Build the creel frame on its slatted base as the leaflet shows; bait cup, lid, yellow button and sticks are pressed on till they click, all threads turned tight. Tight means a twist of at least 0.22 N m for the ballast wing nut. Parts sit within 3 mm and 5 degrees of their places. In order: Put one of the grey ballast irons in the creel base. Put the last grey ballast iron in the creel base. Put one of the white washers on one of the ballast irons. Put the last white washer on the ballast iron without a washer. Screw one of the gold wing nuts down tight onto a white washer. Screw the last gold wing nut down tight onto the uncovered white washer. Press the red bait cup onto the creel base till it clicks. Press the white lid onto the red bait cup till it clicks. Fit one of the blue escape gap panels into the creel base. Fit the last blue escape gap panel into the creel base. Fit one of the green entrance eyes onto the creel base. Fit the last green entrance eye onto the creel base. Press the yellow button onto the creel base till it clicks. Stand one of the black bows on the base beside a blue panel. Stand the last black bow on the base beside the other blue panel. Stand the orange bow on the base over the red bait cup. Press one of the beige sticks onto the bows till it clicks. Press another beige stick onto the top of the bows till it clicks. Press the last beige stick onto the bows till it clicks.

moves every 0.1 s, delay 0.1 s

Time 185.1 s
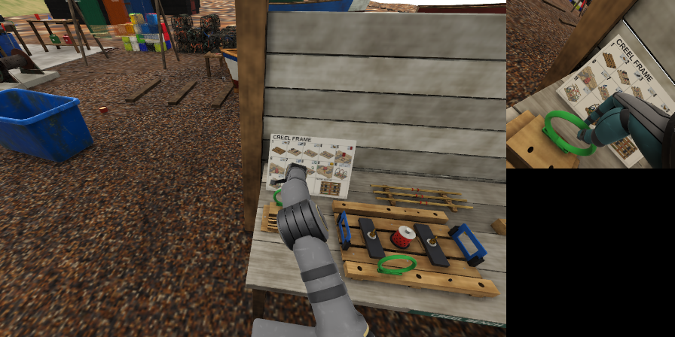C540 R540668411500600500514500599002t513527605i514547606m505536562e527593313

Rt501513496i502488496m500500497
R500493500m500500497
R500483500t501511496
R500471500i500487495m500500497
R501461500
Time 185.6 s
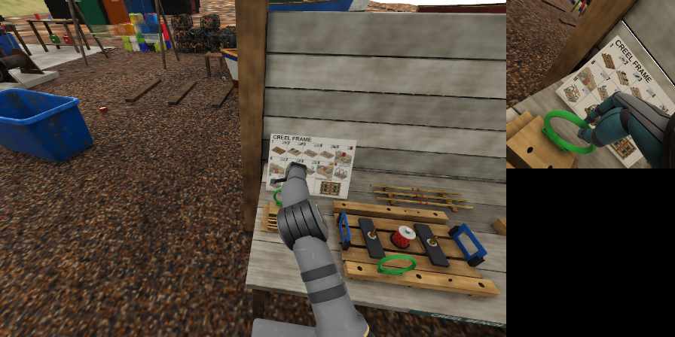C540 R540665411500600500514500599001t513529604i515547606m506536557e527591312

R501456499
R501457499t501511497m500500498
R501465499
R501477500
Rm500501498
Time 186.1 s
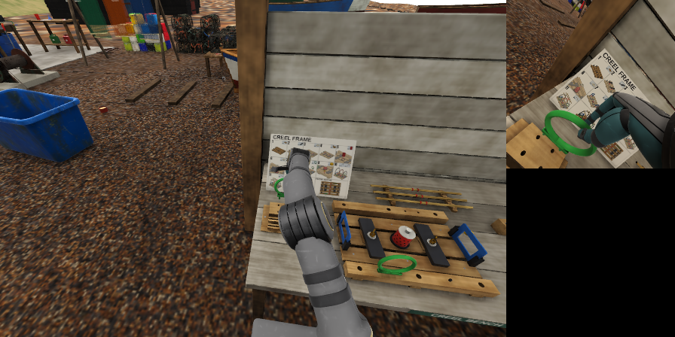C540 R540650411500600500514500599001t513528604i513547606m506537554e527585310

hold
hold
hold
hold
B500496500
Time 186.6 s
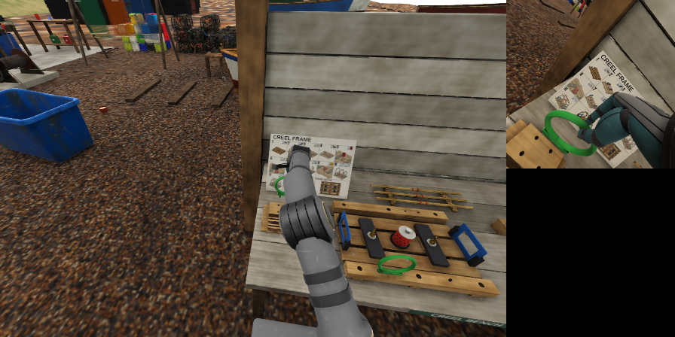C540 R540649411500600500514500599002t513528605i513547606m506538553e527585309

B501489500
B502480500
B503471500
B504463499
B504455499
